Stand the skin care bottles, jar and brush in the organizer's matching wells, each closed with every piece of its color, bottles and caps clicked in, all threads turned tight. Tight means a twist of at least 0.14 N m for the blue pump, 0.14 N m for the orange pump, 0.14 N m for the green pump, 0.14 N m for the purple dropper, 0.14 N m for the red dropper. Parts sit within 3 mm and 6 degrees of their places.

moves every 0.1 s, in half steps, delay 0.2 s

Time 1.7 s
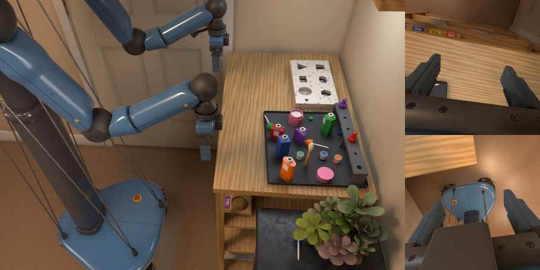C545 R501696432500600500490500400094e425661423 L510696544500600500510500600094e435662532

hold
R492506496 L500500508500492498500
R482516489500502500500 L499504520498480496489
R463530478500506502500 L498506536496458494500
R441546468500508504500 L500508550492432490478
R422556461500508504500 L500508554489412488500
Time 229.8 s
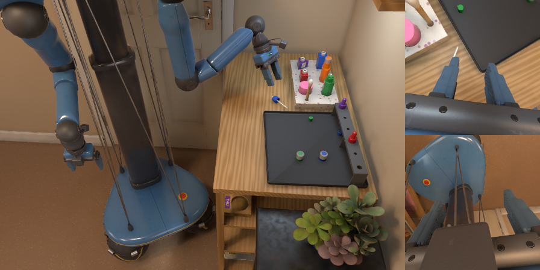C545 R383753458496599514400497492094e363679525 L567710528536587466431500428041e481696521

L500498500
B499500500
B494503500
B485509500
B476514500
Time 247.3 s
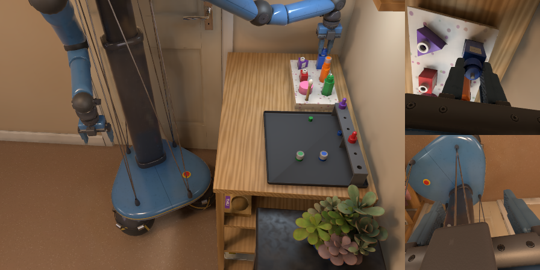C545 R386752494496599513400497493094e366679561 L630717590500600500597500475027e552658572

L500502500500610500500
L500502500500568500500
hold
hold
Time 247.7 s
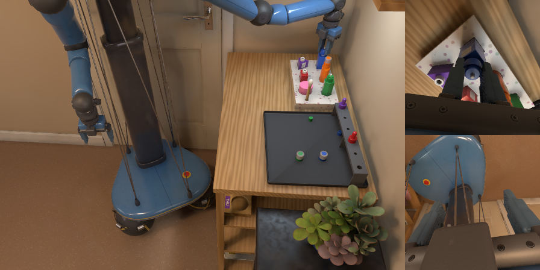C545 R386752494496599513400497493094e366679561 L630717590500600500552500415031e552658572

L500498500500500500500
hold
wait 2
L500500500500450500500
L500500500500400500500
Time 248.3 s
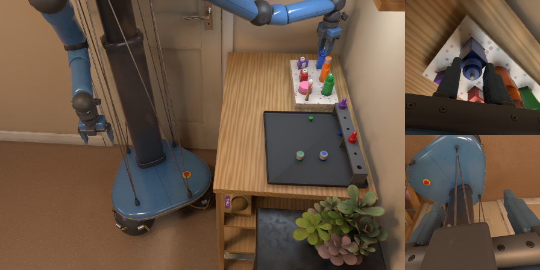C545 R386752494496599513400497493094e366679561 L630718590500600500544500410036e552658572

L500500500500386500500
L500498500500384500500
L500498500500382500500
L500498500500384500500
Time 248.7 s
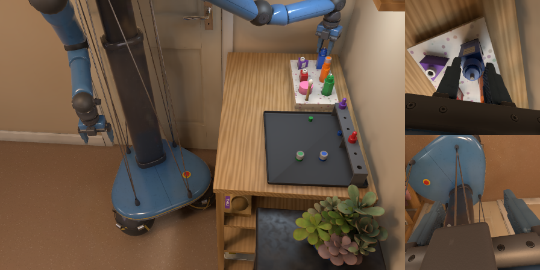C545 R386752494496599513400497493094e366679561 L630718590500600500587500450036e552658572

L498500500500384500500
L498500500500384500500
L500500500500384500500
L500498500500382500500
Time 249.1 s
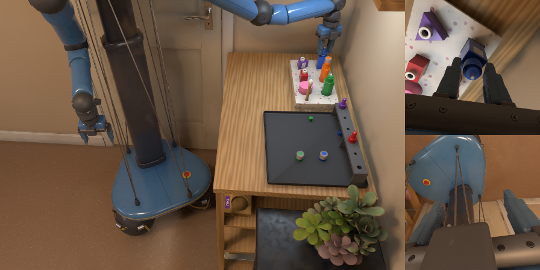C545 R386752494496599513400497493094e366679561 L630718590500600500593500537036e552658572

L500498500500382500500
L500500500500384500500
L500500500500384500500
L500500500498384500500
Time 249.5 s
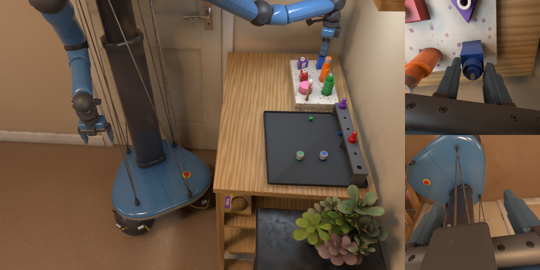C545 R386752494496599513400497493094e366679561 L630718590500600500529500596036e552658572

L500498500498384500500
L500498500500384500500
L500498500500384500500
L498500500500384500500
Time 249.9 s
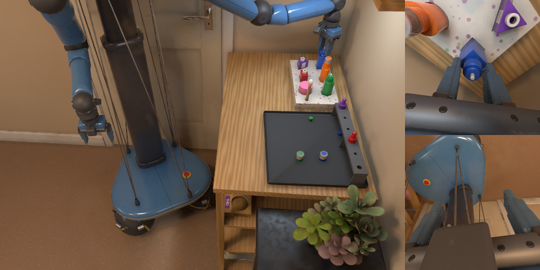C545 R386752494496599513400497493094e366679561 L630718590500600499443500582036e552658572

L498500500500384500500
L500500500500384500500
L500500500500384500500
L500498500500384500500
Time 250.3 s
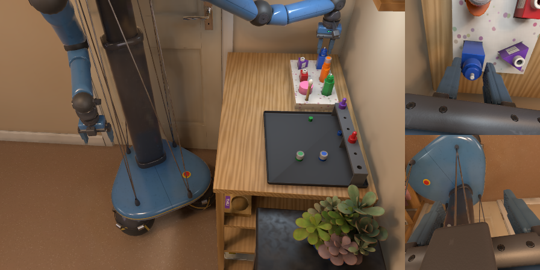C545 R386752494496599513400497493094e366679561 L630718590500600500400500507036e552659572

L500498500500382500500
L500498500500382500483
L500500500500384500500
L500500500500392500500
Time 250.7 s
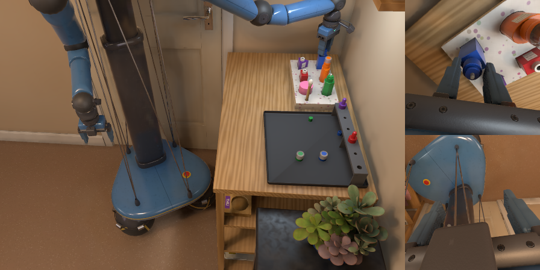C545 R386752494496599513400497493094e366679561 L630717590500600500441500419036e552658572

L500500500500434500500
L500500498500478500500
hold
hold
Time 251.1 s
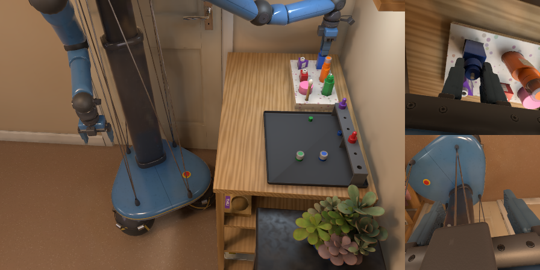C545 R386752494496599513400497493094e366679561 L630717590500600500499500400027e552658572

hold
hold
L500500500500550500500
L500502500500600500500
L500502500500616500500
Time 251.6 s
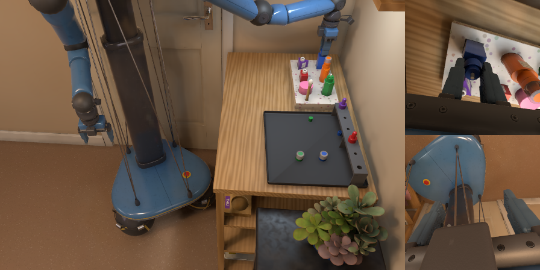C545 R386752494496599513400497493094e366679561 L630717590500600500495500400027e552658572

L500502500500616500500
L500502498500616500500
L500502498500616500500
L500502498500618500500
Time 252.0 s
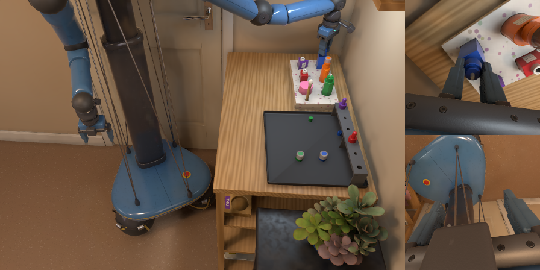C545 R386752494496599513400497493094e366679561 L630718590500600500414500450027e552658572

L500502498500618500500
L500502500500616500500
L500502500500616500500
L500502500500616500500
